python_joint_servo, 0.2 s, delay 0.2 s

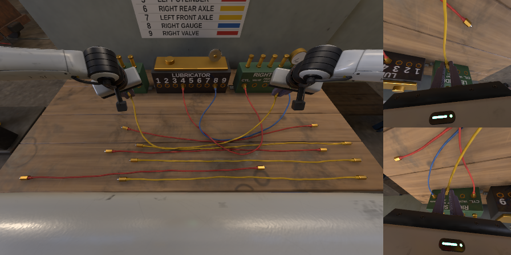R joints 109 56 -123 110 -124 66 -95, 562 -352 125, 52 -25 -82, 37 93 -5, 14. L joints 101 45 -113 111 -124 74 -77, 555 256 122, 52 22 -83, -46 89 -5, 14. Torso joints 383. Base. Head 0 57. Camera 140 0 518, 54 0 -84, 0 -100 0
right.servo_j([1.894, 0.984, -2.147, 1.915, -2.162, 1.148, -1.653])
right.gripper.move(0.014)
left.servo_j([1.759, 0.793, -1.973, 1.942, -2.165, 1.298, -1.352])
left.gripper.move(0.014)
torso.move(0.383)
base.move(0.000, 0.000, 0.000)
head.move(0.002, 1.000)

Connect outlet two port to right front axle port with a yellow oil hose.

right.servo_j([1.875, 1.028, -2.164, 1.830, -2.142, 0.955, -1.941])
right.gripper.move(0.000)
left.servo_j([1.704, 0.669, -1.942, 1.853, -2.183, 1.129, -1.526])
left.gripper.move(0.000)
head.move(0.001, 0.999)
